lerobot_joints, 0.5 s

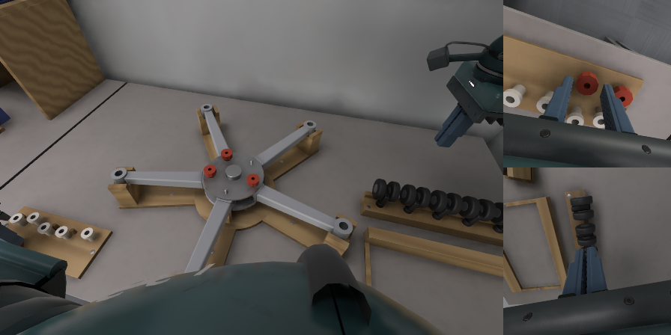R joints 102 44 -97 86 -80 93 -54, 515 -244 235, -2 1 -100, 100 9 -2, 3. L joints 98 122 -117 106 80 -72 -8, 176 585 47, 0 0 -100, -9 100 0, 37. Torso joints 406. Base. Head 15 49. Camera 104 20 531, 63 17 -76, 26 -97 0
{"right_j1.pos": 102.1, "right_j2.pos": 43.9, "right_j3.pos": -96.9, "right_j4.pos": 85.7, "right_j5.pos": -80.1, "right_j6.pos": 92.7, "right_j7.pos": -53.9, "right_grip.pos": 3, "left_j1.pos": 97.8, "left_j2.pos": 121.9, "left_j3.pos": -117.0, "left_j4.pos": 106.4, "left_j5.pos": 79.7, "left_j6.pos": -71.7, "left_j7.pos": -7.8, "left_grip.pos": 33, "t1.pos": 406.4, "forward.pos": 0.0, "left.pos": 0.0, "turn_left.pos": 0.0, "pan.pos": 14.9, "tilt.pos": 49.1}

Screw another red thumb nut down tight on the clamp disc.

{"right_j1.pos": 102.3, "right_j2.pos": 43.9, "right_j3.pos": -96.9, "right_j4.pos": 85.6, "right_j5.pos": -80.0, "right_j6.pos": 92.9, "right_j7.pos": -53.9, "right_grip.pos": 6, "left_j1.pos": 98.2, "left_j2.pos": 120.9, "left_j3.pos": -120.2, "left_j4.pos": 105.1, "left_j5.pos": 79.1, "left_j6.pos": -68.8, "left_j7.pos": -8.3, "left_grip.pos": 15, "t1.pos": 404.4, "forward.pos": 0.0, "left.pos": 0.1, "turn_left.pos": 0.0, "pan.pos": 14.9, "tilt.pos": 49.1}
